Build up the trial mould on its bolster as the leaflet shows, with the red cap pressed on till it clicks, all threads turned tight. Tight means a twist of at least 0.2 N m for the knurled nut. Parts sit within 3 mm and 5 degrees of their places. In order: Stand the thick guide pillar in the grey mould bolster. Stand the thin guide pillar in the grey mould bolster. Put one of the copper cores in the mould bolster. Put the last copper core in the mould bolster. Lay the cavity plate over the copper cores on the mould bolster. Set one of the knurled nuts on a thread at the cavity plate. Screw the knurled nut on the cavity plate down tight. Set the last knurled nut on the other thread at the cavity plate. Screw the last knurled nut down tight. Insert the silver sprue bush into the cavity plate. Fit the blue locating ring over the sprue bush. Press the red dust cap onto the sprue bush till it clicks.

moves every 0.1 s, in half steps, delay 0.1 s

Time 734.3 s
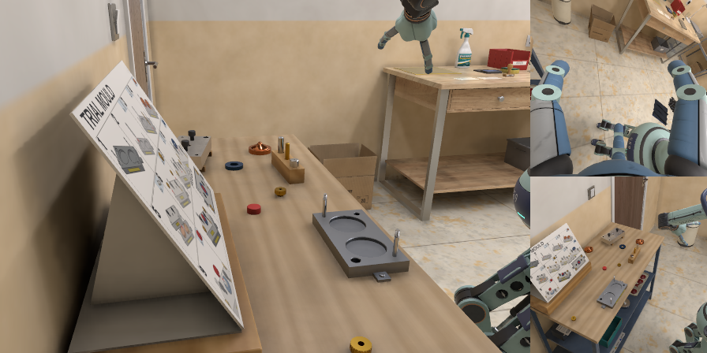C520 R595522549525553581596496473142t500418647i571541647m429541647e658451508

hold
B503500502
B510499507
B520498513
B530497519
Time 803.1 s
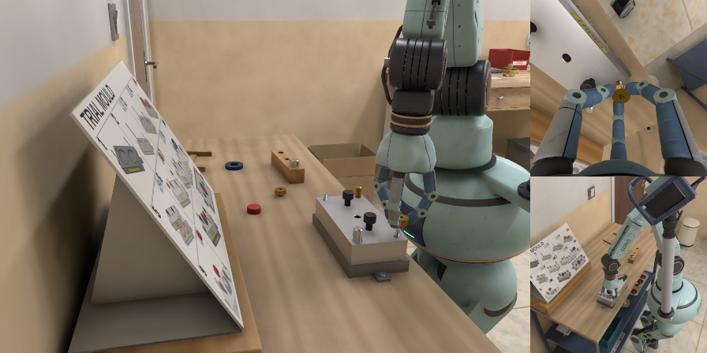C520 R557582414500600500553500415018t500486646i517510646m485509646e579452466

R496510505504500495500
R497514503
R499514502
R500514500
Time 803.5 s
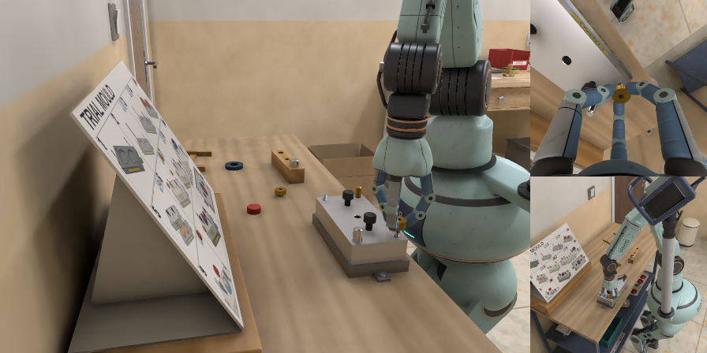C520 R556584415502600502553500415018t500486646i518510646m485509646e577453464

R500514500
R500510500
hold
hold
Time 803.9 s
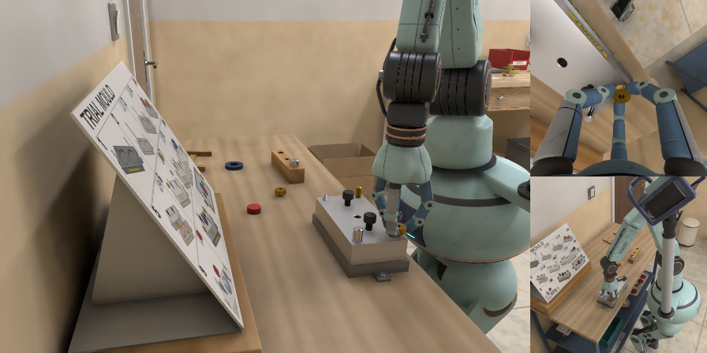C520 R556586415502600502553500415018t500486646i518510646m485510646e577454463

hold
R500500503500536500500
R500500503500574500500
R503502503500598500500t501518490i473485482m523486485
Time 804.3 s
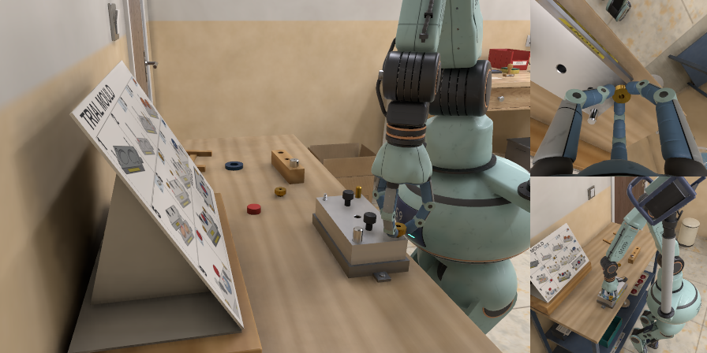C520 R556586415502600501528500404018t500486646i518510646m486510645e577454463

R503500503500606500500
R504500501500600500500
R504502501500584500500
R502500501500552500500
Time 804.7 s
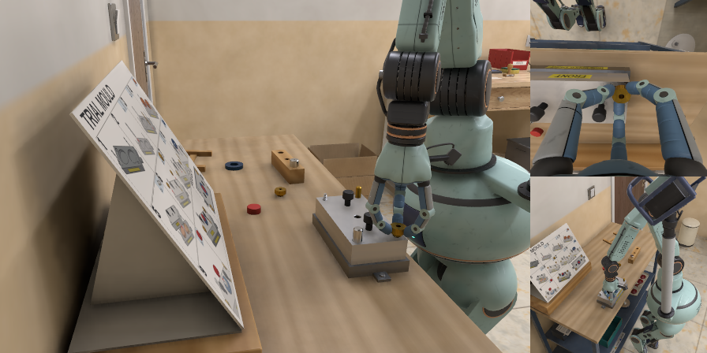C520 R557586416502600499457501410018t500486646i518510646m485509645e577454464

hold
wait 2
Rt501509496i485492493m512493494
R500496500t500499500i499500500m501500500
R500486497502500501500t500498500i502501500m498501500
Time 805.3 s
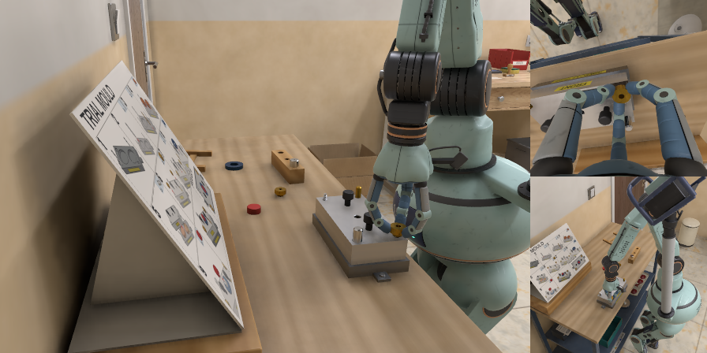C520 R557586416502600499450501414019t500486646i518510646m485510646e577453464

R499478494502500504500t500496500i503502500m497502500
R499478494t500493499i504502499m495502499
R500488497500500503500t500492500i503502500m496502500
R498494499t500495500i500501500
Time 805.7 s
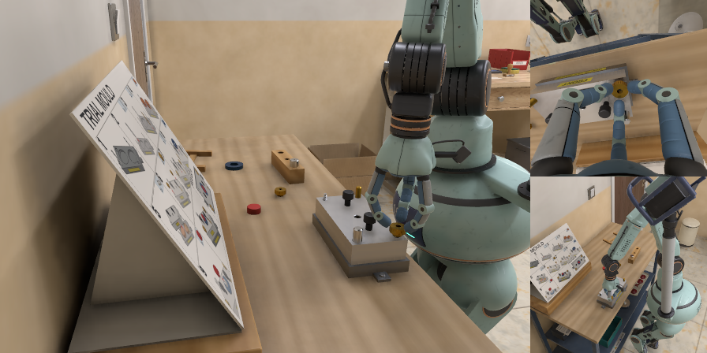C520 R557582415500600500450500414029t500479646i522512646m481512646e579452466

R498498499t500498501i499500501
Rm499500501
hold
R500500500500492500500t500506500i495497500m504497501
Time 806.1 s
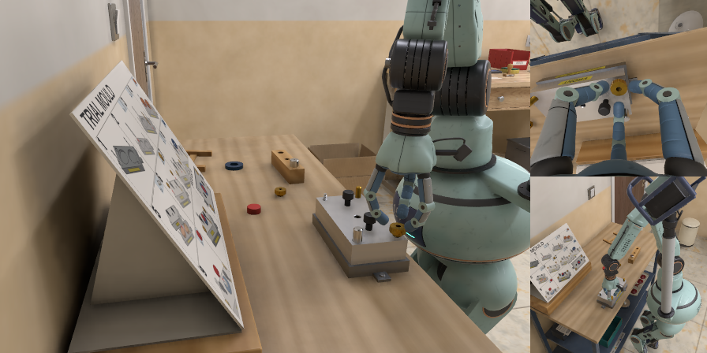C520 R557582415500600500450500414033t500476647i522513647m479512647e579452466

R500502500500454500500t500505500m509495500
R500502500500412500500t500505500i495497500m505497500
R500500500500392500500t500505500i495497500m505497500
R501500498500388500500t500505500i495497500m503498500
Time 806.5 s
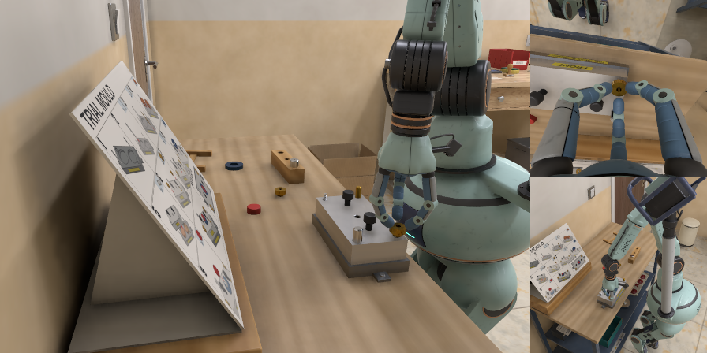C520 R557582415500600500503500400020t500482647i516510647m485509647e579452466

R500500500500390500500t500505497i493496496m508495496
R500500500500390500500t500501500i498499499m502499499
R500500500500388500500t500500501
R500500500502390501500
